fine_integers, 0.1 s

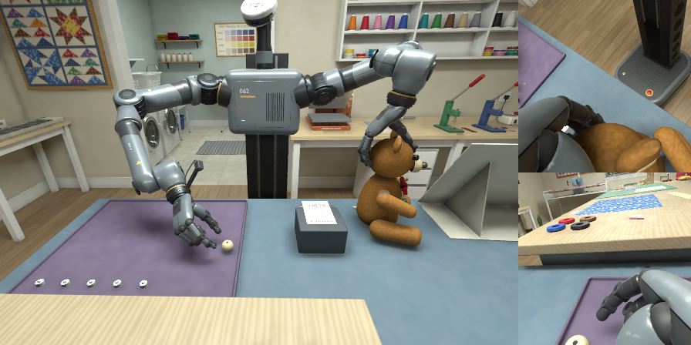R 597 -84 46, 2 69 -72, 100 -2 0, 30, tips 17 14 123, 26 78 125, 6 44 75, -13 40 66. L 413 379 223, 4 43 -90, 18 89 43, 96, tips 17 14 121, 29 -103 124, 6 -106 124, -17 -98 121. Base. Camera 1102 101 469, -90 -11 -42, -11 99 -2
59708,-8447,4590,-17947,-17536,-7263,2973,1705,1446,12343,2634,7762,12463,560,4375,7465,-1310,4014,6649,41277,37882,22309,2908,30476,6880,9600,1687,1351,12133,2875,-10278,12360,560,-10633,12371,-1716,-9779,12097,0,0,0

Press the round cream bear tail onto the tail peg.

59665,-8524,4575,-17936,-17532,-7260,2959,1718,1411,12351,2598,7786,12464,560,4377,7477,-1312,4014,6660,41261,37821,22454,2905,30467,6898,8678,1801,-3330,12253,2473,-6455,12465,360,-8074,12357,-1416,-8879,12197,2,0,0
